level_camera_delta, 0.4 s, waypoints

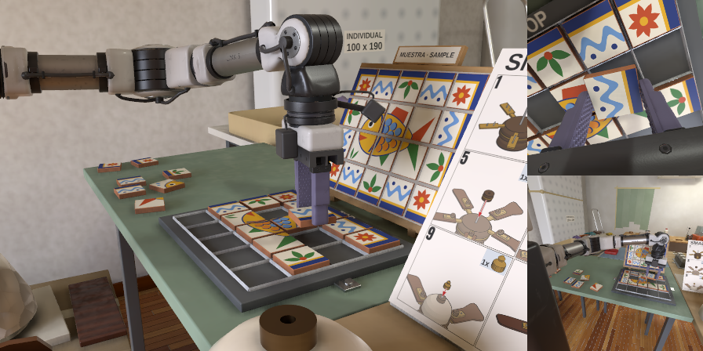R 57 228 648, 0 100 0, 27 0 -96, 51. Base. Camera 285, -1 26 96, 100 4 0

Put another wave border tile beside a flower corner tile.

R525503449499477499494 B500500500
